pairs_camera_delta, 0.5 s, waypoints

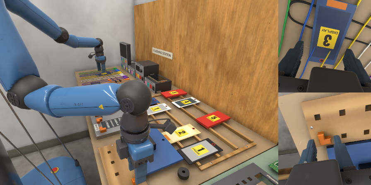R -6 214 428, 2 91 41, -41 -37 83, 35. L -319 -189 1342, 2 91 41, 61 32 -73, 78. Base. Camera 405, -2 -91 -42

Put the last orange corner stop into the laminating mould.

R: position x=-1 y=+15 z=+7 | L: position x=+0 y=+0 z=+0 | base forward=+0 left=+0 turn_left=+0.0
